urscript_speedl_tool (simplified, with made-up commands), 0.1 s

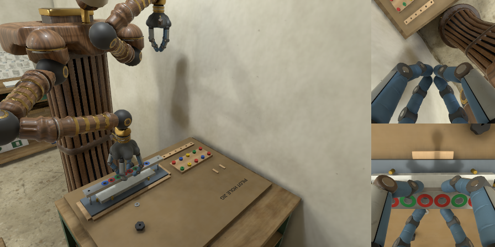R -246 740 895, 0 100 0, 100 0 -2, 54, tips 0 -37 178, 35 -2 178, -3 37 178, -37 2 178. L -136 245 1351, 0 100 0, -57 0 -82, 10, tips 0 14 179, 14 0 178, 0 -15 179, -14 0 178. Base. Camera 867, 2 46 89, 100 -4 0

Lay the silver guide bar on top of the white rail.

right: speedl(in_tool([-0.005, 0.006, 0.019, 0.00, 0.02, -0.08]), a=5)
right: rq_move(204)
right: set_thumb([0.000, 0.000, 0.000])
right: set_index([0.000, 0.000, 0.000])
right: set_middle([0.000, 0.000, 0.000])
right: set_ring([0.000, 0.000, 0.000])
left: speedl(in_tool([0.000, 0.000, 0.000, 0.00, 0.00, 0.00]), a=5)
left: rq_move(242)
left: set_thumb([0.000, 0.000, 0.000])
left: set_index([0.000, 0.000, 0.000])
left: set_middle([0.000, 0.000, 0.000])
left: set_ring([0.000, 0.000, 0.000])
set_base([0.000, 0.000, 0.00])
